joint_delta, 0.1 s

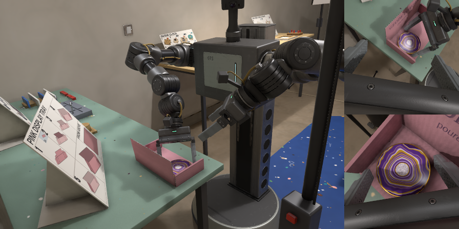R joints 103 -5 -111 87 -40 -11 -48, 568 161 26, 37 49 -79, 79 -61 0, 104. L joints 120 65 -103 108 -50 26 -92, 552 295 205, 35 -65 -67, -88 -48 0, 110. Torso joints 624. Base. Camera 1030 733 533, -57 -71 -40, -75 65 -9

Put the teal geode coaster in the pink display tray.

R537520525525475522517500 L500499500500500500500500 B500500500
